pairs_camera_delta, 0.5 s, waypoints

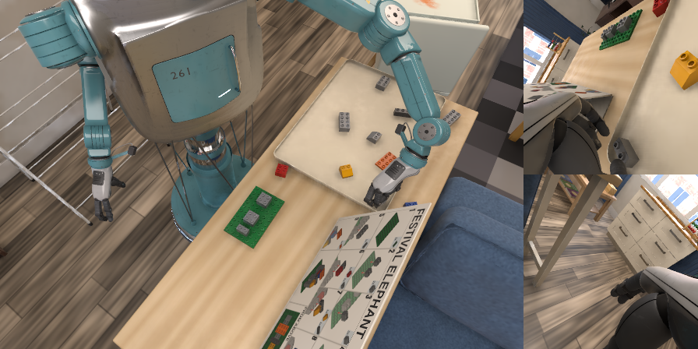R -457 84 1088, 3 51 86, -17 85 -50, 96, tips 15 -12 123, 21 106 124, 4 106 125. L 323 68 936, 13 64 75, 84 -47 26, 21, tips 16 -21 107, 17 -72 108, 6 -44 74. Base. Camera 1658, -3 -51 -86

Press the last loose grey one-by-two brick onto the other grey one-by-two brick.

R: position x=+0 y=+0 z=+1 thumb thumb_x=+0 thumb_y=+0 thumb_z=+0 index index_x=+0 index_y=+0 index_z=+0 middle middle_x=+0 middle_y=+0 middle_z=+0 | L: position x=+0 y=+7 z=+11 rotation rx=-0.1 ry=+0.1 rz=+0.0 grip=+1 thumb thumb_x=+0 thumb_y=+0 thumb_z=+0 index index_x=+0 index_y=+0 index_z=+0 middle middle_x=+0 middle_y=+0 middle_z=+0 | base forward=+0 left=+1 turn_left=+0.0
